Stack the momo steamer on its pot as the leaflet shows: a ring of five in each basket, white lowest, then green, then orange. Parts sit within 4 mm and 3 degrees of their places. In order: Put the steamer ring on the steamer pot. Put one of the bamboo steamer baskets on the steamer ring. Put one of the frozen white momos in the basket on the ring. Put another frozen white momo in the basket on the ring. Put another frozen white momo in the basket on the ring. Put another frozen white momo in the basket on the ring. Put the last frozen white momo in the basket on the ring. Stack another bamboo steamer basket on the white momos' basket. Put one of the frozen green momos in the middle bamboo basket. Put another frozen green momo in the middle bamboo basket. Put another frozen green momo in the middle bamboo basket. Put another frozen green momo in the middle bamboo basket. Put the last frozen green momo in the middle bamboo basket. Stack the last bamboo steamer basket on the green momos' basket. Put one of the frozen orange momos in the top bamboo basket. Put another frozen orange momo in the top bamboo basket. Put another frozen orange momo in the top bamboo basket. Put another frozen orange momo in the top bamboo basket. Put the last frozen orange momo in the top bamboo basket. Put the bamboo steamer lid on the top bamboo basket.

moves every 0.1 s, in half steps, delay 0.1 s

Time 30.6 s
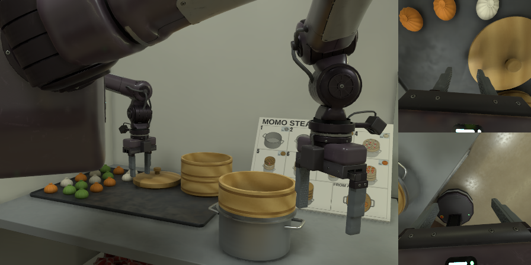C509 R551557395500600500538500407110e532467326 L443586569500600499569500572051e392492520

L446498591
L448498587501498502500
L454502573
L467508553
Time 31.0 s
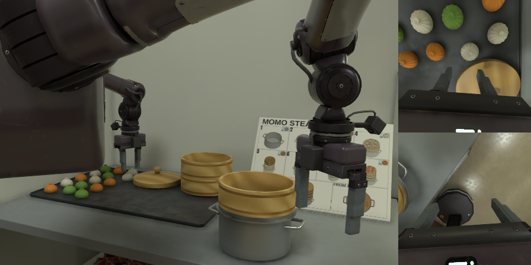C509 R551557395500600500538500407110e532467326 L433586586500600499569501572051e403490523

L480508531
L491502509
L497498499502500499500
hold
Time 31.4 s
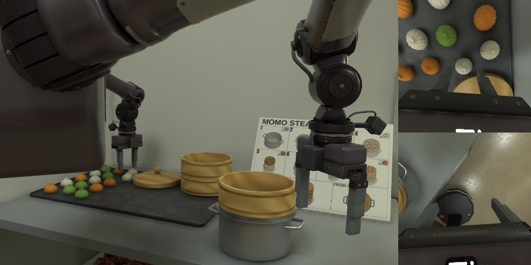C509 R551558395500600500538500407110e532467326 L431588590500600499569500572051e408491524

hold
hold
hold
L501496493
L500496491
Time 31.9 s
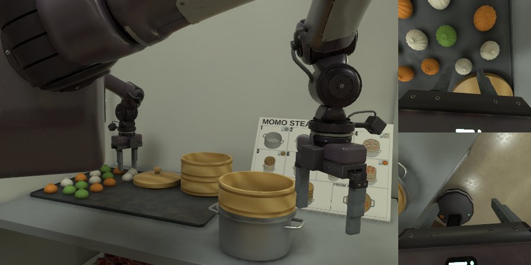C509 R551558395500600500538500407110e532467326 L431588590500600500569500572051e407491524

hold
hold
hold
L500514496
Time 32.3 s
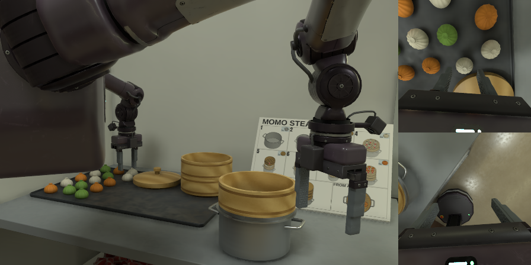C509 R551557395500600500538500407110e532467326 L431588589500600500569500573051e407491524

L499530494
L499536494
L498536496
L499528498
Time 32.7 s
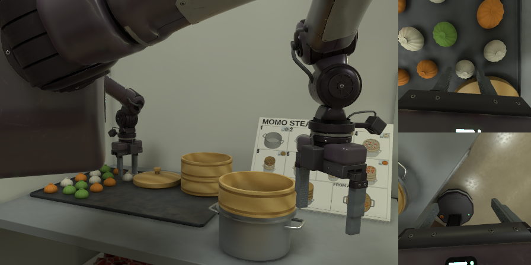C509 R551557395500600500538500407110e532467326 L431596589500600499569501572051e410493524

L498518496
L498506496
hold
hold
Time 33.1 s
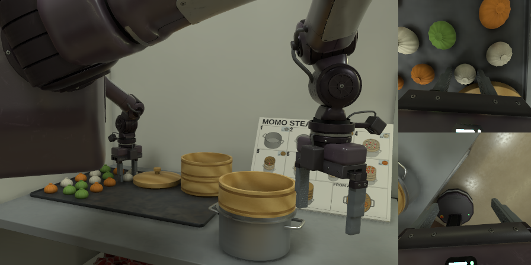C509 R551557395500600500538500407110e532467326 L431598589500600500569500572051e411494524

L501498497500500500460
L499498498500500500460
L498496496502500499460
L498496496
L498496496500500500500
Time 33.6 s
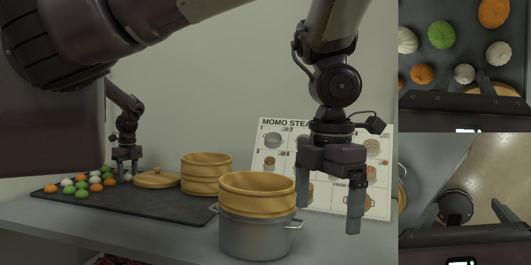C509 R551558395500600500538500407110e532467326 L431598589500600500569500572046e410494524

L498498496500500500460
L500498496500500500490
L500498496500500500490
L499486498500500500490
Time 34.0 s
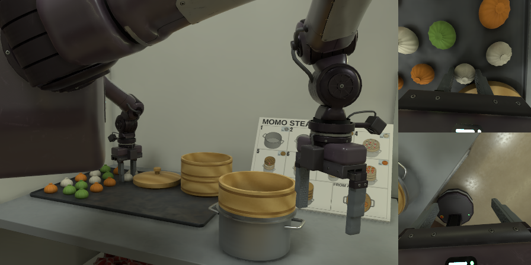C509 R551557395500600500538500407110e532467326 L431598589500600500569500572041e410494524

L499466498
L503448492
L509440482
L524448463
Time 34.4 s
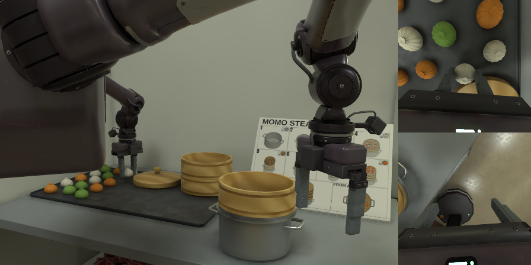C509 R551558395500600500538500407110e532467326 L432589588500600500569500573041e405491523

L543466440
L555482424
L561492417
L564496415500502500500
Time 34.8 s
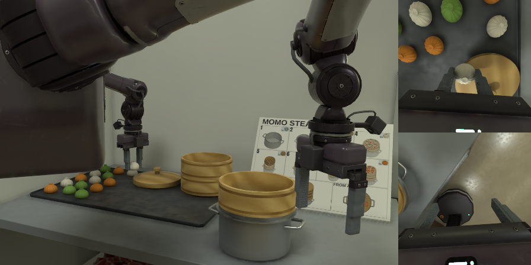C509 R551557395500600500538500407110e532467326 L443584573500600500569500572041e396491521

L564498415
L563498416
L563498416
L563494416497502499500
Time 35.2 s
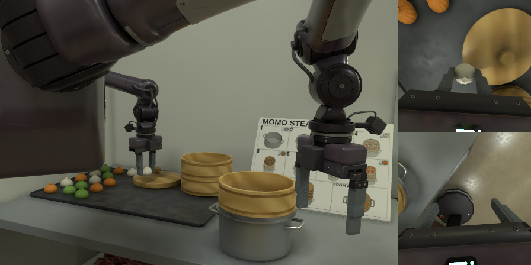C509 R551558395500600500538500407110e532467326 L458584555500600501569500572041e396490521

L563490416
L563484418500502500500
L562478419
L560470420
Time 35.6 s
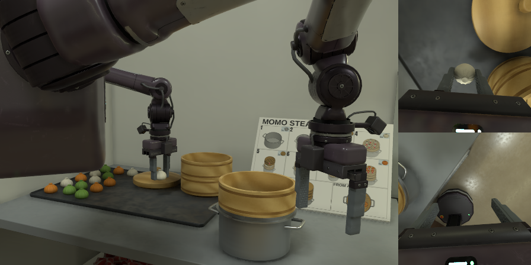C509 R551558395500600500538500407110e532467326 L470582539500600500570500571041e403490523

L558466421
Re502502504 L559460422499502498500e556482509
L557456423e559476506
L557452423500502500500e569470503
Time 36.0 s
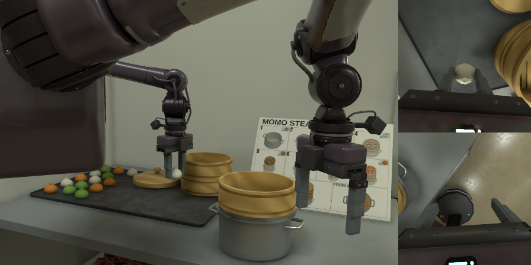C509 R551557395500600500538500407110e532467326 L484574522500600500571500570041e414486525

L555452424e572456499
L555450424498502501500e577444492
L556450426e578438485
L555454424500502500500e580440477
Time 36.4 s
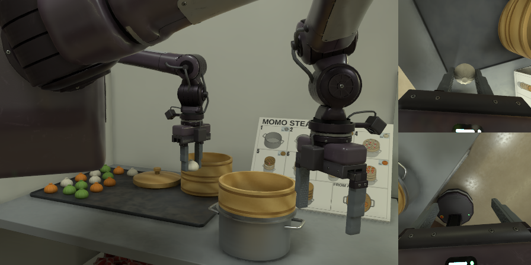C509 R551557395500600500538500407110e532467326 L498562503500600500572500570041e430475523

L557456423e579444470
L557462423e579458466
L561466421e580460459
L562474419499502498500e581462452
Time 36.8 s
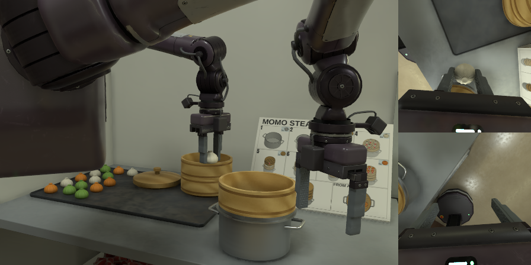C509 R551558395500600500538500407110e532467326 L511554486500600500572500569041e447464515

L562480419e581472447
L562486419500502500500
L562492419
L561498417
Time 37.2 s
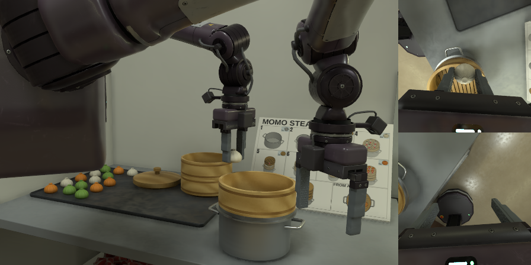C509 R551558395500600500538500407110e532467326 L526551468499600500573500568041e464460503

L562500419499502498500
L557504423e564506431
L550514431e556510433
L534532453
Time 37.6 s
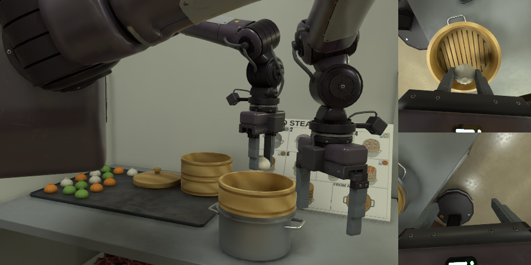C509 R551558395500600500538500407110e532467326 L539553451499600500574500568041e478461488

L516554478
L504562495
L498554501
L495534503
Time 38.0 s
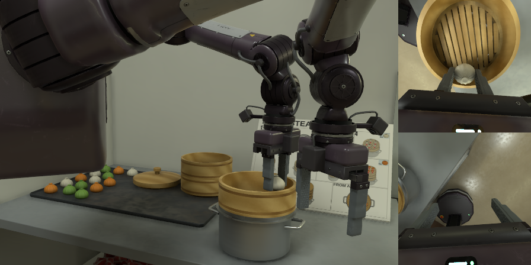C509 R551558395500600500538500407110e532467326 L542564448500600500574500568041e483469486

L496514500
hold
hold
L496498502
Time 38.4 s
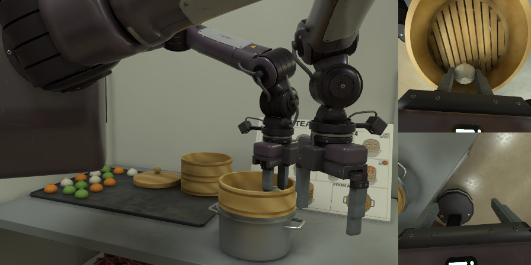C509 R551558395500600500538501407110e532467326 L541567448500600500574500568041e483470486

hold
hold
L496498505
L495498507
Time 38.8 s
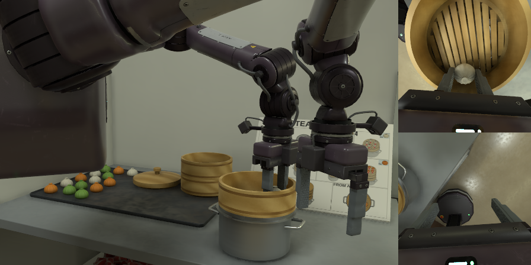C509 R551558395499600500538501407110e532467326 L541567448500600500574500568041e483470486

hold
hold
hold
L497508499
L498518496
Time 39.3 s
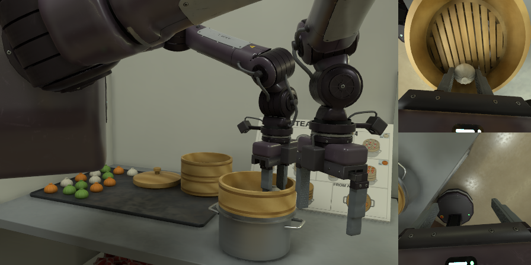C509 R551558395499600500538500407110e532467326 L541567449500600500574500568041e483470486

L499518498
L498512501
L497508499
L497506499500500500510
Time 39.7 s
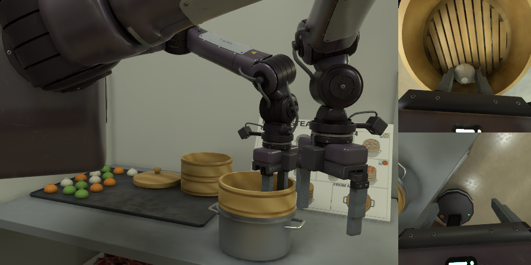C509 R551558395499600500538500407110e532467326 L541571448500600500574500568041e484472486

L496502500500500500508
L496502502
hold
L498494501
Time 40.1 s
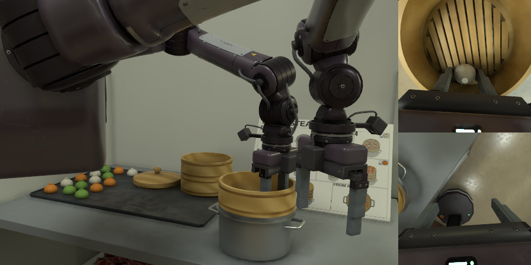C509 R551558395500600500538501407110e532467326 L541572448500600500574500568051e484473486

L497474499
L496450500e494470496
L495432503e489460497
L492424506e485460501
